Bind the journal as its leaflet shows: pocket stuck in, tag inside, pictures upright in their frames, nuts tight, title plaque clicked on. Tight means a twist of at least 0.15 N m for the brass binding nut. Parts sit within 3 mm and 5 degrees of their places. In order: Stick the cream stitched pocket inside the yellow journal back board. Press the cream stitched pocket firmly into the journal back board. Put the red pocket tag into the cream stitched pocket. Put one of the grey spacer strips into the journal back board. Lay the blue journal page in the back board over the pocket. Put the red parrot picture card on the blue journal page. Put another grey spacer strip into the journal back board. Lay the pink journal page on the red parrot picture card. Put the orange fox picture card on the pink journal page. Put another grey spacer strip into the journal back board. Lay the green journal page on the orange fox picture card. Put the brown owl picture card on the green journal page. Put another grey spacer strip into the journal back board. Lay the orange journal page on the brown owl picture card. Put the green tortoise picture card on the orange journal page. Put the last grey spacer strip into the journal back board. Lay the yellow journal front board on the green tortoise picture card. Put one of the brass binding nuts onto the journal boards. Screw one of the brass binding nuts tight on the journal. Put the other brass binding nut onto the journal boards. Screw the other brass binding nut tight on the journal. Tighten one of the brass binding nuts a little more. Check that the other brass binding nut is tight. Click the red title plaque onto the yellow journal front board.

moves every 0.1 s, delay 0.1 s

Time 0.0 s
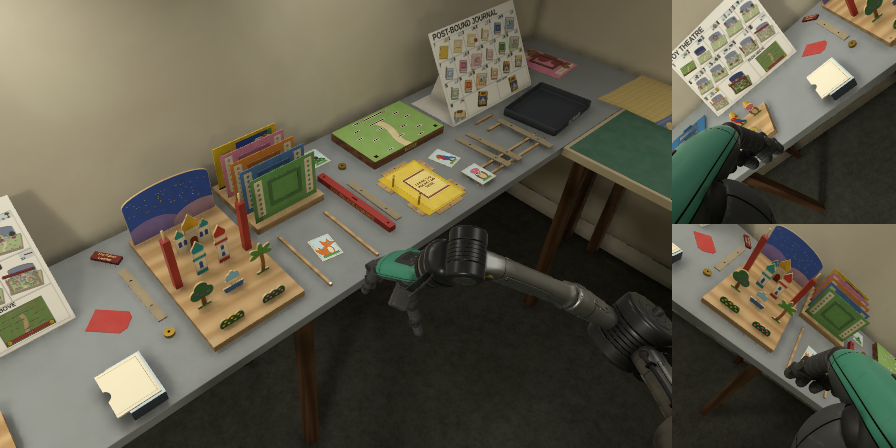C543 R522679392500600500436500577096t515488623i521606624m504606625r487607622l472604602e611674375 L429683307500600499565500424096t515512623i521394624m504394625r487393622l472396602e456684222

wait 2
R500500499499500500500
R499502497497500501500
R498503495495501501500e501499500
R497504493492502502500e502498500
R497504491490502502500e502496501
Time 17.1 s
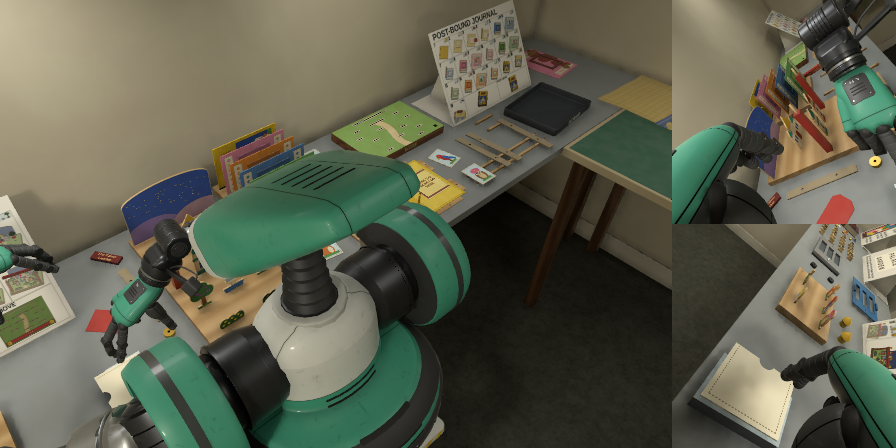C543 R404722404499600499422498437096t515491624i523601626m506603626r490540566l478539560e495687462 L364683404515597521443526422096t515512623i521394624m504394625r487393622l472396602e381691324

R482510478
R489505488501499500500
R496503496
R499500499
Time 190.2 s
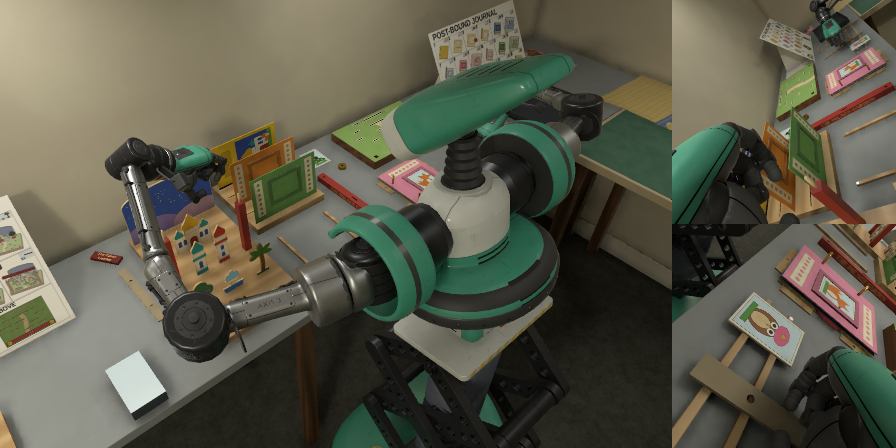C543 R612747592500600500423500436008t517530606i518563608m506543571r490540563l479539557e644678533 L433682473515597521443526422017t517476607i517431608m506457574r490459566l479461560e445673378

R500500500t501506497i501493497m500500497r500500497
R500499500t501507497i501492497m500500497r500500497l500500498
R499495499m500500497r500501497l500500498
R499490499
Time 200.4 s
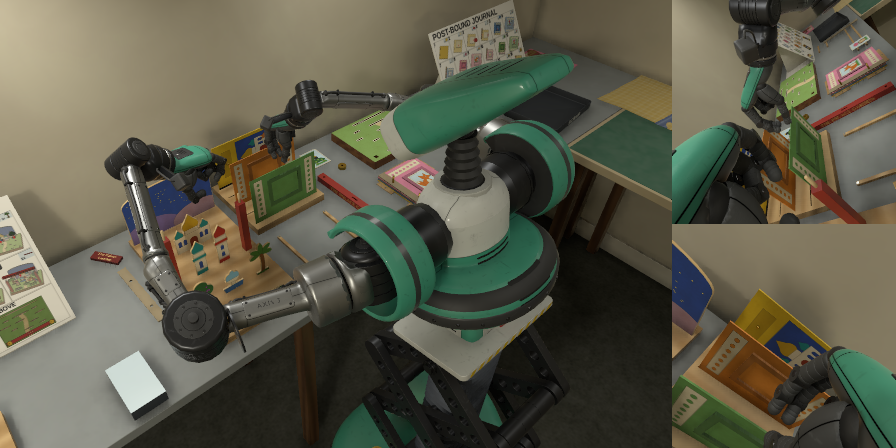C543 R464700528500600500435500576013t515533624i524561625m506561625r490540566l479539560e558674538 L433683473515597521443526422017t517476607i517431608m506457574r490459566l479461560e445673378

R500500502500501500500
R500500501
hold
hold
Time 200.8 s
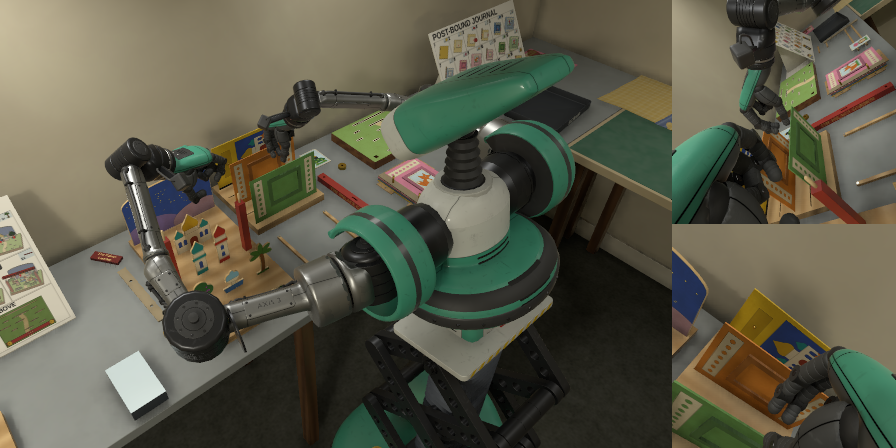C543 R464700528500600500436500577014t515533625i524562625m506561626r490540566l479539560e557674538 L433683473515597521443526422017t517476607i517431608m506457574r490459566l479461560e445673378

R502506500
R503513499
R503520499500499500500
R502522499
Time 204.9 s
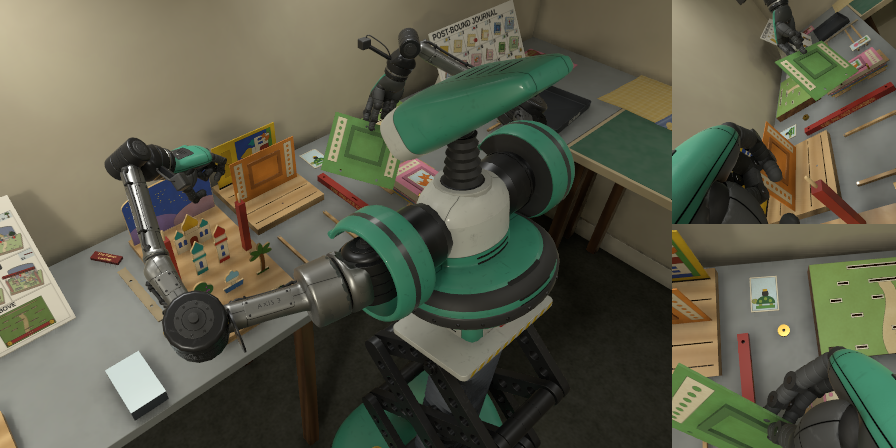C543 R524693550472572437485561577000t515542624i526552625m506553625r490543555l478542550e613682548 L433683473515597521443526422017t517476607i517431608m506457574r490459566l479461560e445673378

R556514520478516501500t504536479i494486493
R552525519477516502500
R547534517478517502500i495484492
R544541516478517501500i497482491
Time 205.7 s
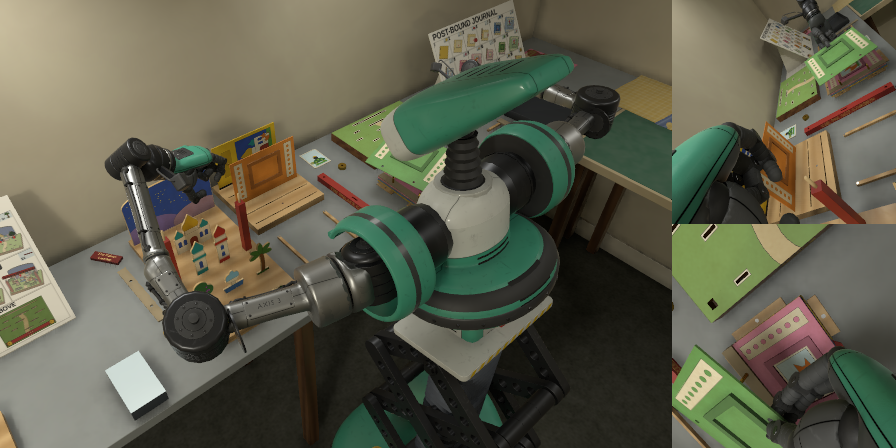C543 R561716563436526428507595529000t516543624i522554625m507552625r490543555l478542550e649671529 L433682473515597521443526422017t517476607i517431608m506457574r490459566l479461560e445673378

R531535509484513501500
R522524506489509501500
R512514503494505500500i495485493
R505506501
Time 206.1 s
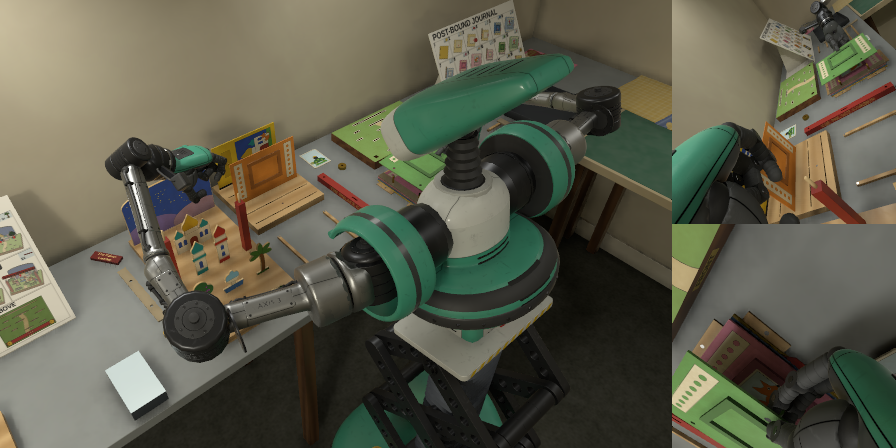C543 R572729567424511436508599508000t516542624i526553625m507553625r490543555l478542550e650670528 L433682473515597521443526422017t517476607i517431608m506457574r490459566l479461560e445673378

hold
R500500500500500500500
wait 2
R499500498500499501500
R498500496501499501500
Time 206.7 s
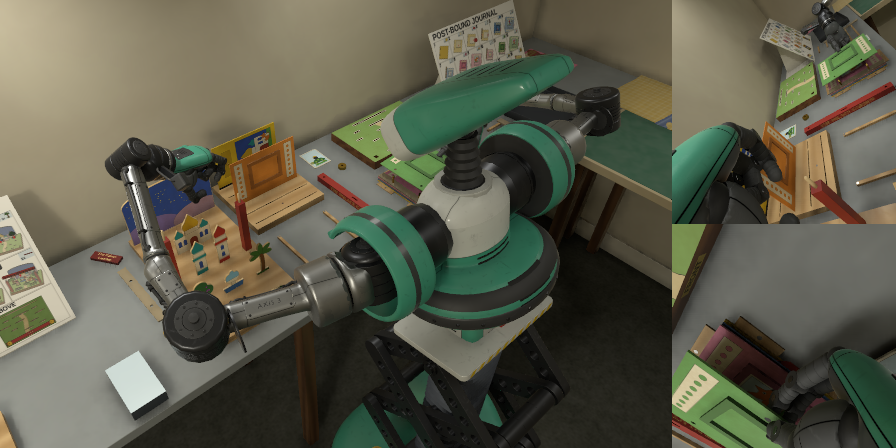C543 R573730567424511436508599507000t516542624i526553625m507553625r490543555l478542550e650671528 L433682473515597521443526422017t517476607i517431608m506457574r490459566l479461560e445673378

R498502494501499501500
R498503494501499501500
R498504496
R498503498
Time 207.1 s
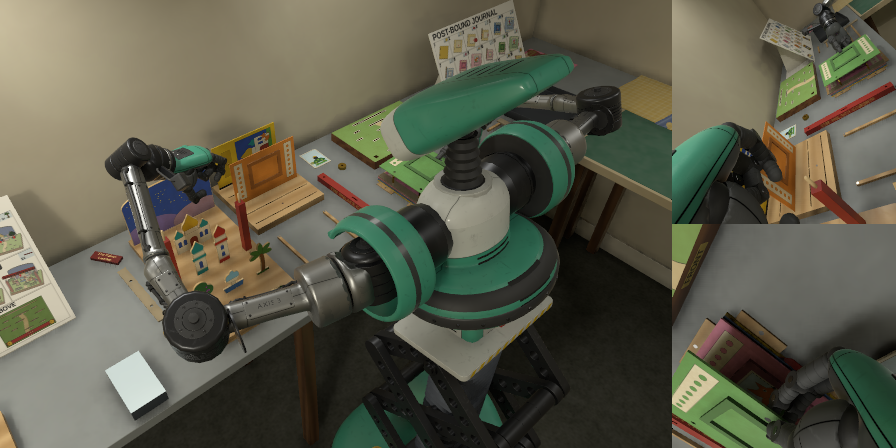C543 R572731565425510435506599508000t516542624i526553625m507553625r490543555l478542550e651670527 L433682473515597521443526422017t517476607i517431608m506457574r490459566l479461560e445673378

hold
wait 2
R500500500
R501501500
R501503501
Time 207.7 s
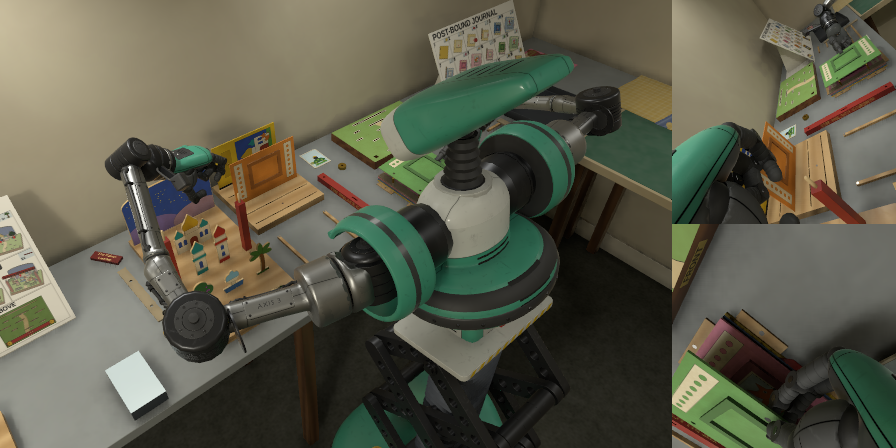C543 R571732565425510435506599508000t516542624i526553625m507553625r490543555l478542550e650670527 L433682473515597521443526422017t517476607i517431608m506457574r490459566l479461560e445673378

R500505501501500500500
R499506500502500499500
R500506499502500498500
R500505499503500497500
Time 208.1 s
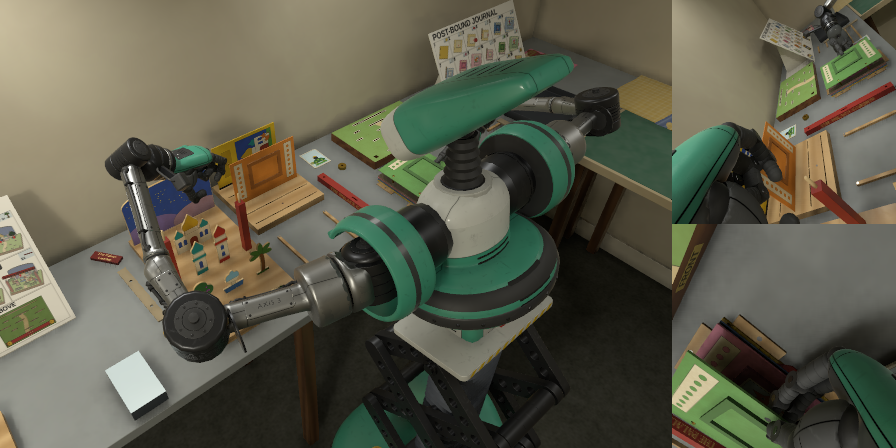C543 R571734565425512435507599510000t516542624i526553625m507553625r490543555l478542550e650671528 L433683473515597521443526422017t517476607i517431608m506457574r490459566l479461560e445673378

R500505499503500497500
R499503500503500498500
R500501500501500499500
R500499500i494484492
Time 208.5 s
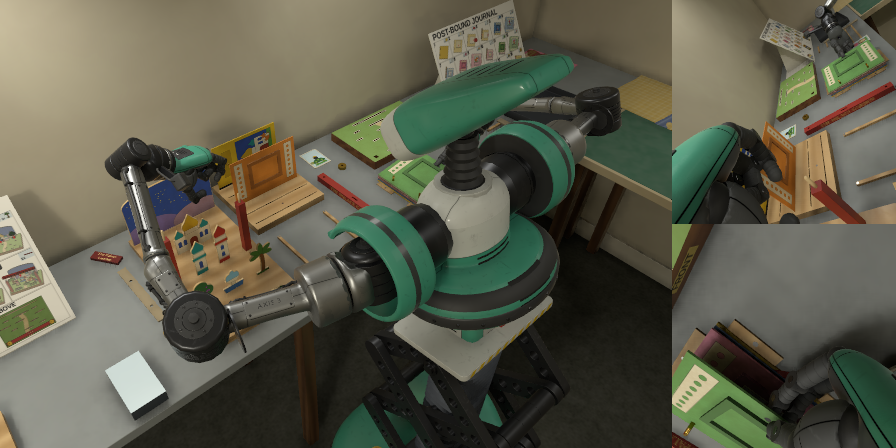C543 R571736565425517436511598514000t516542624i526553625m507553625r490543555l478542550e650670528 L433683473515597521443526422017t517476607i517431608m506457574r490459566l479461560e445673378

hold
hold
R500500499502500497500t500519492i498491497m499490495
R499500499505500493500t501500500i501500500m500499500
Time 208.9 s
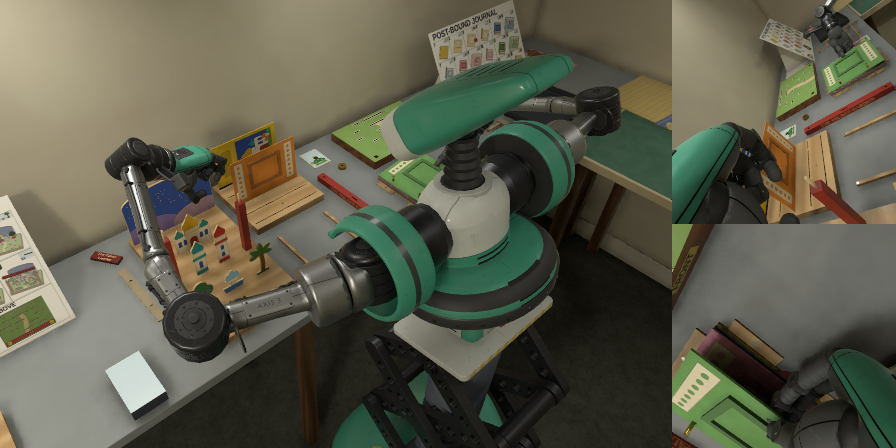C543 R571736565425517436511598514000t516542624i524554625m507553625r490543555l478542550e650670528 L433683473515597521443526422017t517476607i517431608m506457574r490459566l479461560e445673378

R498499498508501489500t500499500i501501500m500501500
R498499498510501487500t500499500i501502500m500501500
R498498497511501486500t500499499i500502499m500502499
R497499497512501485500t500498499i500502499m500502499
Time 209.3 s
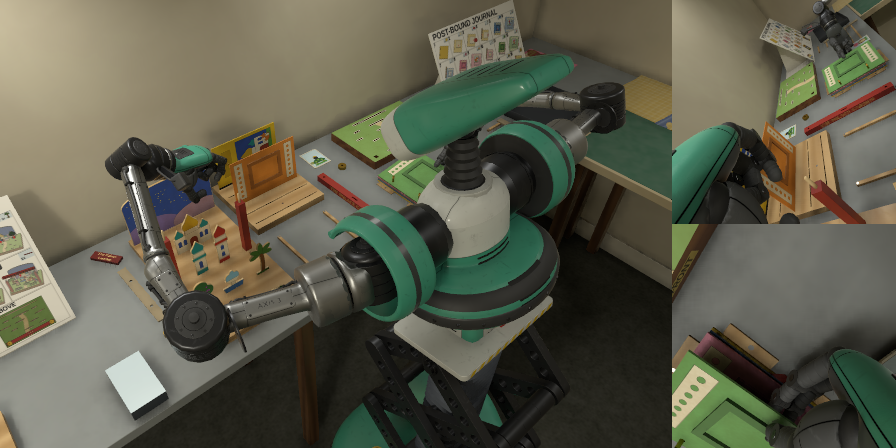C543 R571736565429536439526593525000t516540624i525556625m507555626r490543555l478542550e651667526 L433682473515597521443526422017t517476607i517431608m506457574r490459566l479461560e445673378

R497499497511502485500t499491500i500507500m499506499r500499504l500499503
R498500498510502487500t499490500i500507500m499506499
R500500500508501491500t499492500i499506500r500498507l501498506
R504501503505500494500t500498500i499500500m500501500r500499504l501499503
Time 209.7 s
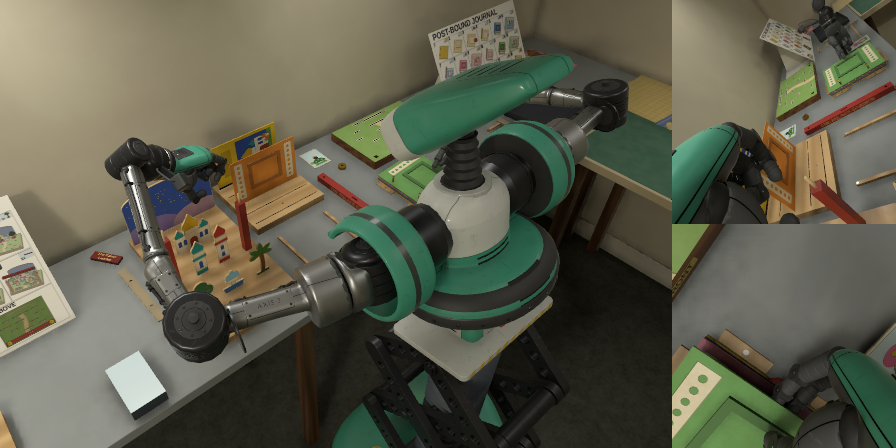C543 R570737564437557448544582537015t515532624i525563625m506562625r490542559l478541553e652665525 L433683473515597521443526422017t517476607i517431608m506457574r490459566l479461560e445673378

R506502505t500501501i499497501m500499501
R506503505501500498500r500500502l500500502
R506503504m500498500
R506501505t500501500r500500502
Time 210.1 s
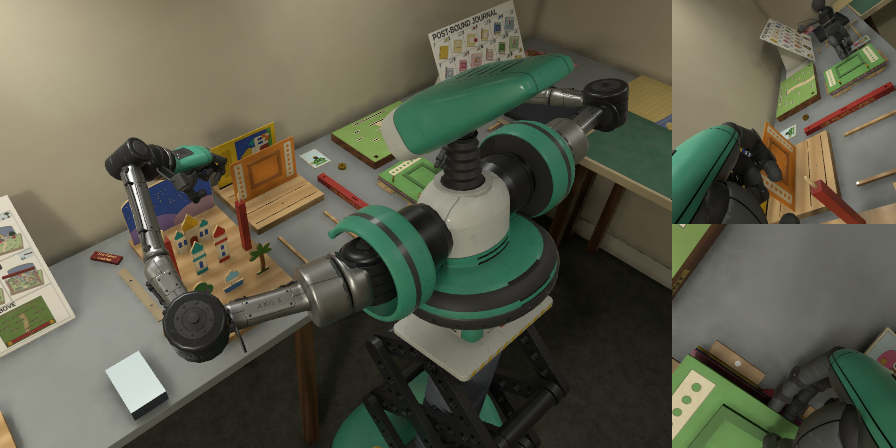C543 R573738566439562450547579540015t515532625i524561626m506562626r490541563l478540557e652665526 L433682473515597521443526422017t517476607i517431608m506457574r490459566l479461560e445673378

R508493506r500500502l500500502
R510483508
R511472509501500499500
R510467508502500497500
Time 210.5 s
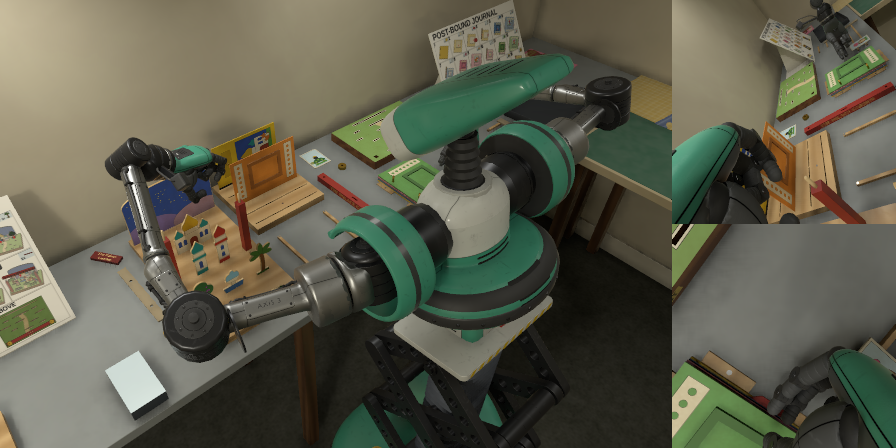C543 R576734569439562450547579540013t515533625i524561626m506561626r490541566l478540559e652663525 L433682473515597521443526422017t517476607i517431608m506457574r490459566l479461560e445673378

R508468507503500496500e503494495
R505475504503500497500l501499500e502498497
R503486502502500498500
R501494501
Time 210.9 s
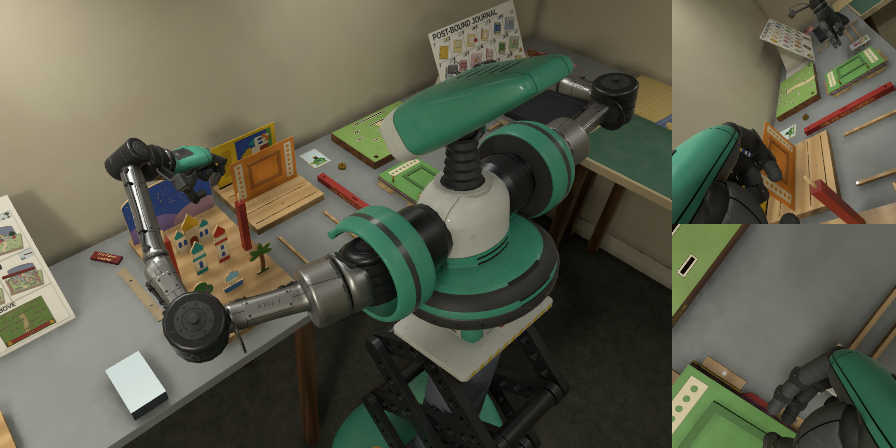C543 R579724571442566453551575542013t515533625i524561626m506561626r490541566l478539559e654660523 L433683473515597521443526422017t517476607i517431608m506457574r490459566l479461560e445674378

hold
hold
hold
Rt500499500i500502500m500500499
Rt499490502i499513503m499493494
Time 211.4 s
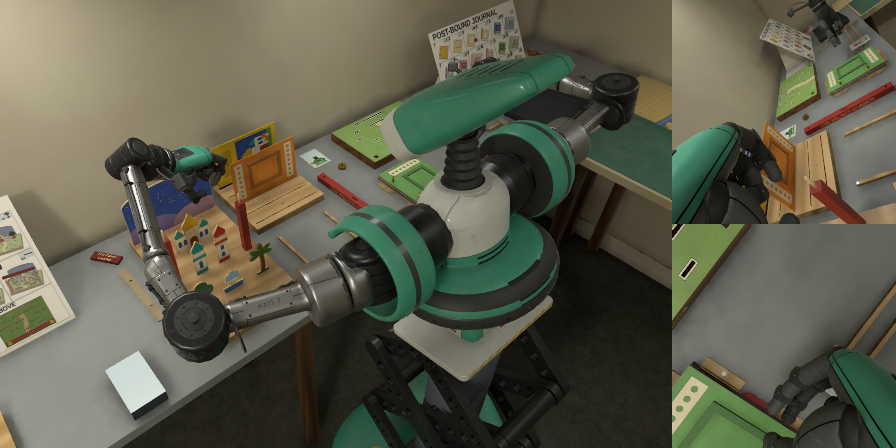C543 R579722572442567453551574543013t515533625i524561626m506561626r490540566l479539559e654660522 L433683473515597521443526422017t517476607i517431608m506457574r490459566l479461560e445673378

Rt499474502i498529502m499482476
Rt500463500i496537499m500485462
Rt501466496i493530495m501493461
Rt501479496m501499477
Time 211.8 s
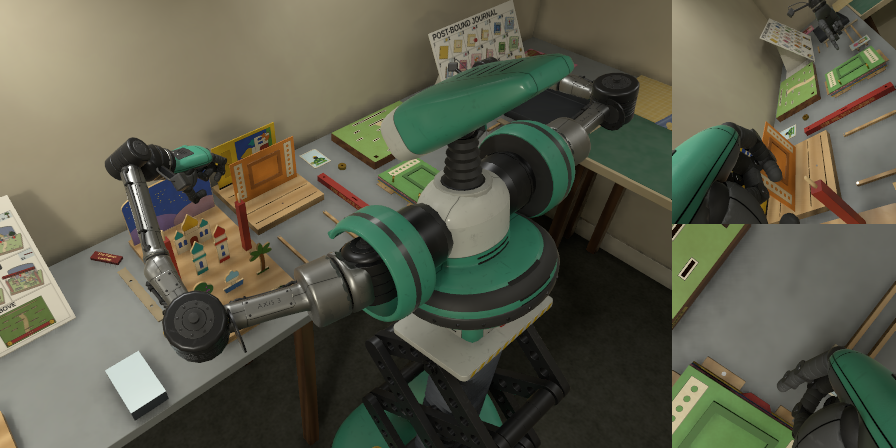C543 R579722571442567453551574543052t515502626i521595627m506543592r490540566l479539559e654660522 L433683473515597521443526422017t517476607i517431608m506457574r490459566l479461560e445673378

Ri495506498m500499491
Ri498505498m500500495
hold
hold
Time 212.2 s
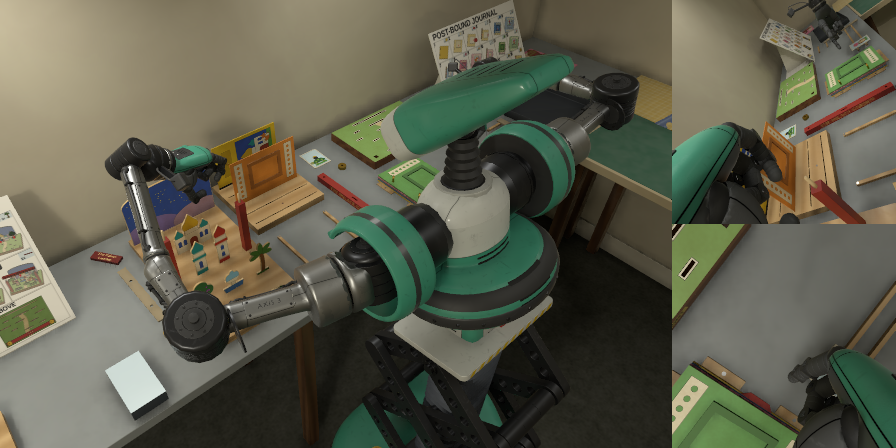C543 R579722571442567453551574543070t515488623i515604624m506543577r490540566l479539559e654660522 L433682473515597521443526422017t517476607i517431608m506457574r490459566l479461560e445673378

hold
R501500500500498500500t500510502i500490502
R501500500501496501500t500515501i500484501
R502501500503492503500t500515498i500484496
R504501500505486504500t500511493i500489491
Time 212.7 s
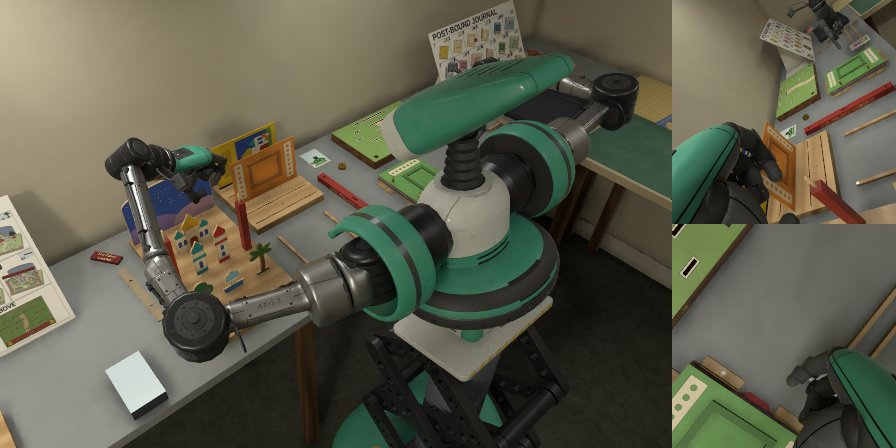C543 R579722571443567452550574545058t515497624i515596625m506544574r490540566l479539559e654660523 L433683473515597521443526422017t517476607i517431608m506457574r490459566l479461560e445673378

R506502500507479506500
R506503499509475507500t500503495
R506503499510473508500t500503498i500498500
R506503499510473508500t500501498i499500500
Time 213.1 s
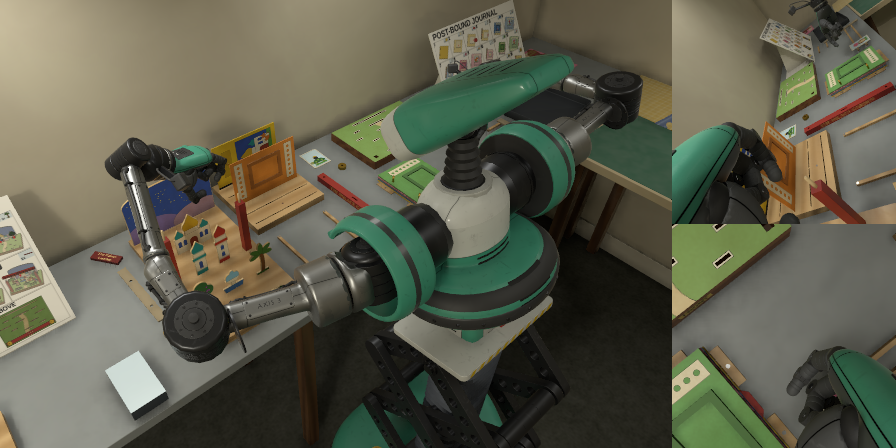C543 R582723571452568444530573562041t516508618i515584617m506544574r490540566l479539559e655658520 L433683473515597521443526422017t517476607i517431608m506457574r490459566l479461560e445673378

R507503499509472508500t499501499i500500499
R507503499509472508500t499500499i500501500
R507502499510472508500
R507502499510472508500
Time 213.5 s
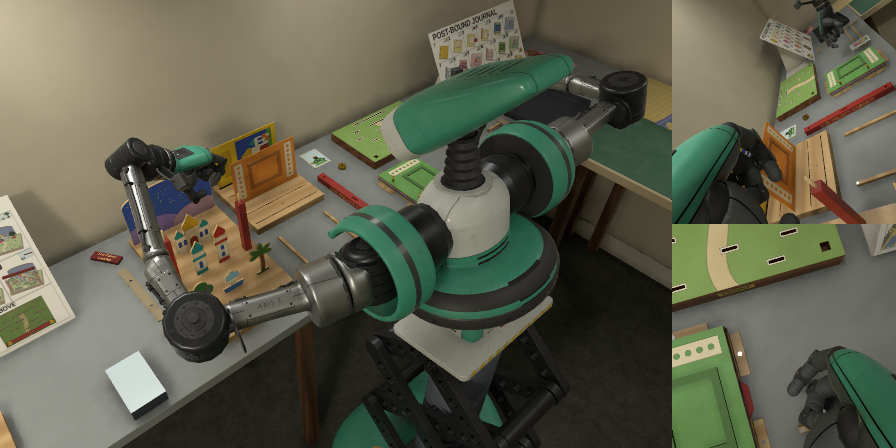C543 R585725570468571438495565576039t515510616i515584616m506544574r490540566l479539559e656657518 L433683473515597521443526422017t517476607i517431608m506457574r490459566l479461560e445673378

R507502499510472508500
R507503498510472508500
R507503498510472508500
R507503498510472508500
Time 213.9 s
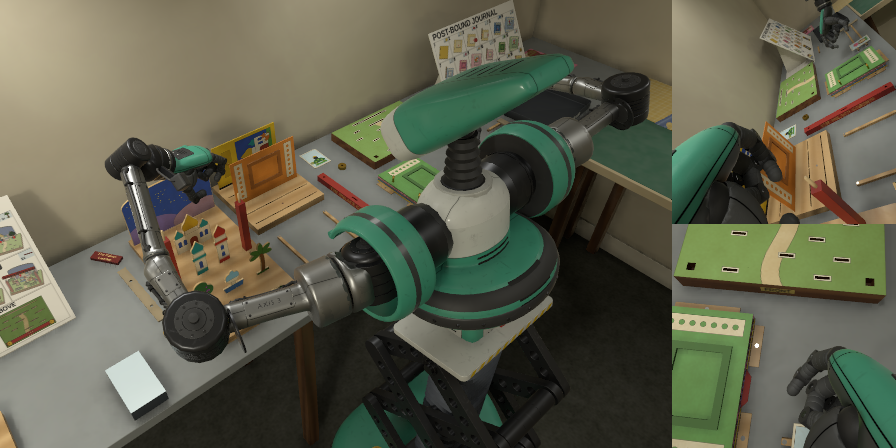C543 R588726570484577439458551575039t515510616i515584617m506544574r490540566l479539559e657657517 L433683473515597521443526422017t517476607i517431608m506457574r490459566l479461560e445673378

R507503497510472509500
R507503497509471509500
R507502497509471508500
R507502497510472508500
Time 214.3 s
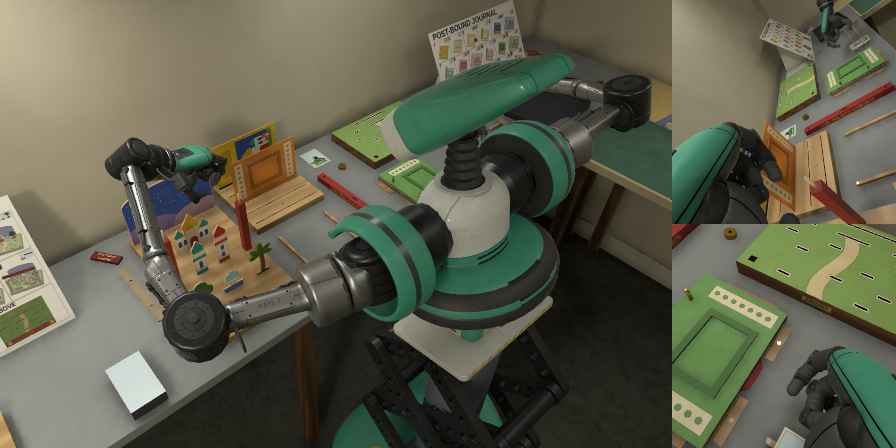C543 R592728569498585447426535558039t515510616i515584617m506544574r490540566l479539559e658658516 L433682473515597521443526422017t517476607i517431608m506457574r490459566l479461560e445673378

R508502497510472508500
R508503497510472508500
R508503497510471508500
R508503497509471508500
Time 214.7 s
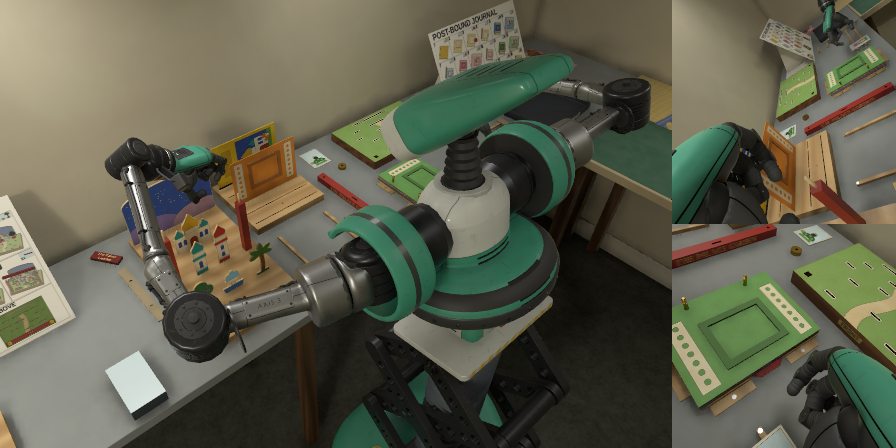C543 R595729569506591458408521532039t515510616i515584617m506544574r490540566l479539559e658660516 L433682473515597521443526422017t517476607i517431608m506457574r490459566l479461560e445673378

R508503497509472508500
R508503497510472508500
R509503496510472508500
R510503496509472508500
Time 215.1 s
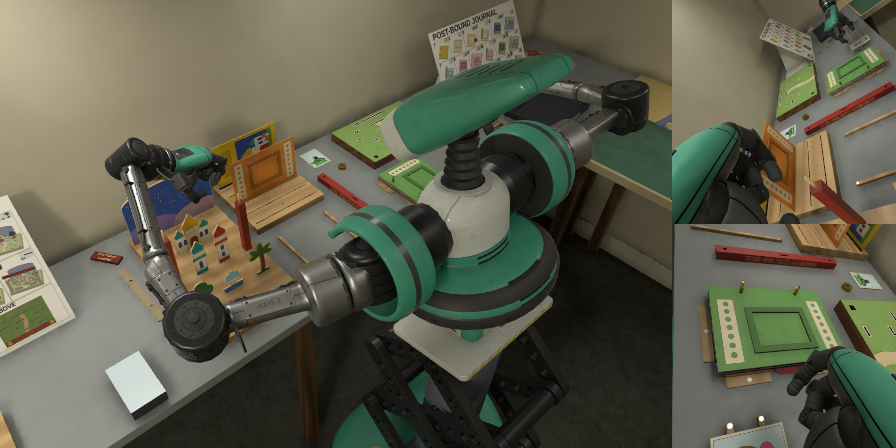C543 R598731568509597477401507490039t515510616i515584617m506544574r490540566l479539559e658661516 L433683473515597521443526422017t517476607i517431608m506457574r490459566l479461560e445673378

R509503497509472508500
R509503497509473508500
R508503498508477506500
R507502498506482505500
